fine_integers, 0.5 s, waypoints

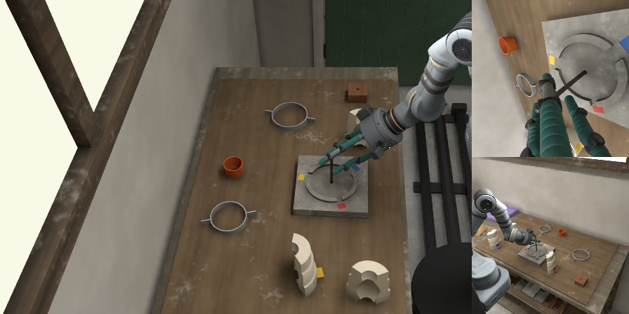R 509 29 137, 75 6 -66, -54 -54 -65, 46. Base. Camera 493 1037 1290, 18 -65 -74, -98 -13 -12
50858,2948,13707,-22241,11838,-9608,4582,0,0,0

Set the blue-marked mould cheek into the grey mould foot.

48743,3308,18108,-22504,11746,-9461,4578,-1,-1,0
